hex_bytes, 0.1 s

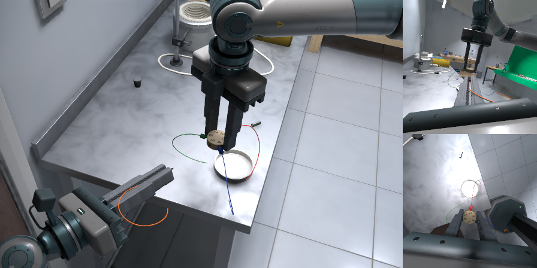R 67 556 544, 0 100 0, 67 0 -74, 39. L -35 564 452, 75 0 67, 63 -35 -70, 7. Camera 717, 4 71 70, 100 -6 0

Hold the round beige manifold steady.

7FF8008008008007FFFFF8008018E0800800800FF7
